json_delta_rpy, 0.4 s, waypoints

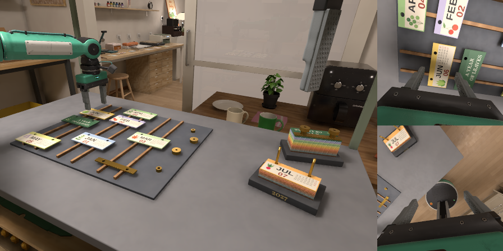R 498 -59 334, 0 0 -100, 0 -100 0, 110. L 407 780 62, 0 -1 -100, -83 -56 1, 72. Base. Camera 269 -131 387, 48 76 -43, 86 -51 4

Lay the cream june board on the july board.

{"right": {"position": {"x": -0.2, "y": 0.0, "z": 0.1}, "rotation": {"roll": 0.0, "pitch": -0.1, "yaw": 0.0}}, "left": {"position": {"x": -0.7, "y": -1.3, "z": -34.6}, "rotation": {"roll": 0.1, "pitch": -0.1, "yaw": 0.5}}, "base": {"forward": 0.1, "left": 0.0, "turn_left": 0.0}}
